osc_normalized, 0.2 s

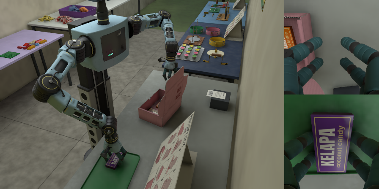R 383 -363 20, 0 0 -100, -96 -28 0, 47, tips 19 -31 131, 19 32 131, -19 32 131, -19 -31 131. L 318 289 146, 0 0 -100, -3 100 0, 26, tips 19 21 132, 19 -21 131, -19 -21 131, -19 22 131. Base. Camera 952 -877 919, -49 66 -57, 81 58 -3

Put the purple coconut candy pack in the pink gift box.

[-0.001, -0.001, 0.103, 0.000, 0.000, 0.000, 0.43, 0.000, 0.016, -0.004, 0.000, -0.023, -0.010, 0.000, -0.023, -0.009, 0.000, 0.023, -0.009, 0.000, 0.000, 0.000, 0.000, 0.000, 0.000, 0.54, 0.000, 0.000, 0.000, 0.000, 0.000, 0.000, 0.000, 0.000, 0.000, 0.000, 0.000, 0.000, 0.000, 0.000, 0.000]
